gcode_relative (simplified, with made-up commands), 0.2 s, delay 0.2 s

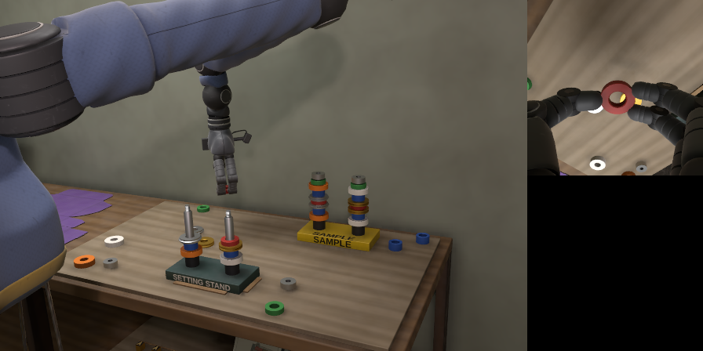R 791 -148 143, 1 0 -100, -82 -58 -1, 31, tips 0 -26 157, 15 28 160, -15 27 159. Base. Camera -484 -818 612, 88 38 -29, 38 -92 -5

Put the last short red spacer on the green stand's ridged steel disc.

G91 G1 X-43.4 Y-4.9 Z19.8 A0.0 B0.0 C0.0 S16.8
